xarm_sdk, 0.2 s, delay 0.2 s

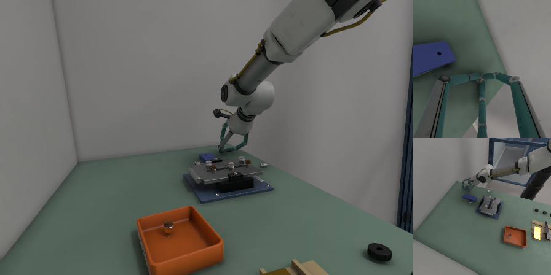R 358 -687 895, 5 -74 -67, -84 -39 37, 11, tips 0 -13 198, 8 4 199, -11 7 199. Base. Camera 723 140 1111, -34 -92 -19, -93 35 -6
arm.set_servo_cartesian([358.0, -686.6, 894.9, 151.0, -40.2, -45.2])
arm.set_gripper_position(53)
arm.move_thumb(0.0, -13.1, 198.5)
arm.move_index(8.1, 4.1, 199.2)
arm.move_middle(-11.3, 7.4, 199.4)
base.move(0.0, 0.0, 0.0)

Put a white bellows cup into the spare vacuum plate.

arm.set_servo_cartesian([358.0, -686.4, 912.6, 151.0, -40.0, -45.2])
arm.set_gripper_position(0)
arm.move_thumb(0.0, -10.9, 197.9)
arm.move_index(7.4, 3.3, 198.7)
arm.move_middle(-8.3, 4.4, 198.1)
base.move(0.0, -0.2, 0.0)
